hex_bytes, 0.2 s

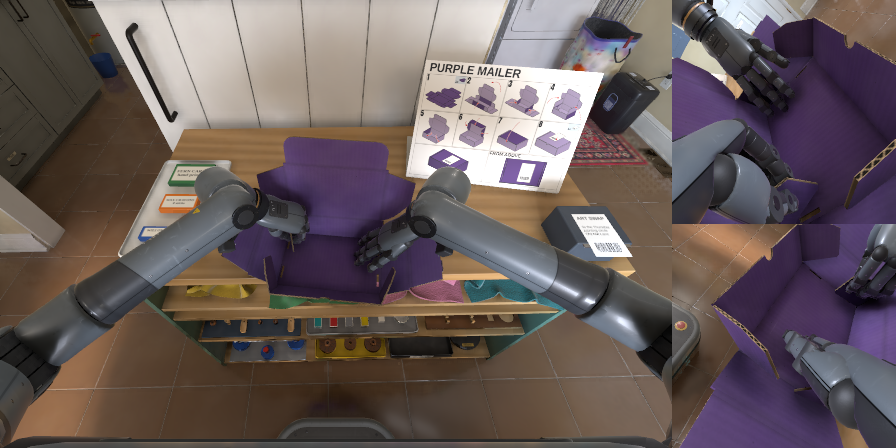R 149 596 352, 33 94 -4, -92 33 18, 27, tips 58 103 74, 33 143 96, 6 151 104, -22 144 97. L -104 579 407, -6 96 26, -100 -4 -7, 0, tips 16 -41 123, 24 -55 124, 6 -53 124, -13 -50 120. Base. Head 0 53. Camera 1466, 0 79 61, 100 0 0

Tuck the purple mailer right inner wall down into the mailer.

800800800800800800DF68008008008008008008008017EF8008008008027F4823800800800FFF800800800800800800800800800800800800800800803800800
